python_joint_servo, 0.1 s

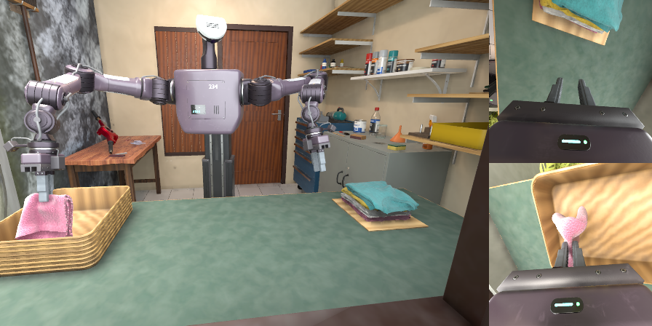R joints 105 52 -116 79 -63 8 16, 606 -349 174, 24 5 -97, -94 -22 -25, 8. L joints 73 123 -81 139 -71 -13 40, 264 464 181, 21 19 -96, 89 37 27, 30. Torso joints 763. Base. Camera 1198 261 453, -96 -9 -27, -9 100 0
right.servo_j([1.831, 0.904, -2.033, 1.379, -1.100, 0.137, 0.274])
right.gripper.move(0.008)
left.servo_j([1.268, 2.145, -1.417, 2.430, -1.231, -0.219, 0.692])
left.gripper.move(0.030)
torso.move(0.763)
base.move(0.000, 0.000, 0.000)

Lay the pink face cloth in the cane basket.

right.servo_j([1.790, 0.900, -2.033, 1.368, -1.062, 0.121, 0.275])
right.gripper.move(0.005)
